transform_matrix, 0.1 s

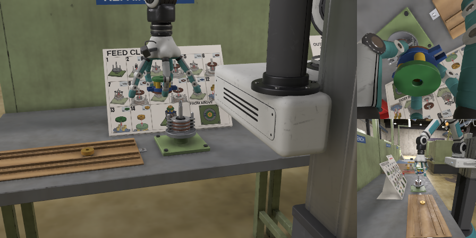R 487 263 178, 0 1 -100, 100 3 0, 49, tips 0 -32 146, 90 -29 145, 20 27 146, -19 26 146, -94 -30 144. Base. Camera -495 430 406, 93 -20 -30, -22 -98 -1
matrix: -0.026 1.000 -0.001 0.487 1.000 0.026 0.009 0.263 0.009 0.000 -1.000 0.178; gripper: 0.049; thumb: 0.000 -0.032 0.146; index: 0.090 -0.029 0.145; middle: 0.020 0.027 0.146; ring: -0.019 0.026 0.146; little: -0.094 -0.030 0.144
base: 0.000 0.000 0.000

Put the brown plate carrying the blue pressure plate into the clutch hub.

matrix: -0.026 1.000 0.000 0.496 1.000 0.026 0.002 0.218 0.002 0.000 -1.000 0.169; gripper: 0.034; thumb: 0.000 -0.005 0.130; index: 0.089 -0.029 0.145; middle: 0.004 0.005 0.133; ring: -0.003 0.005 0.133
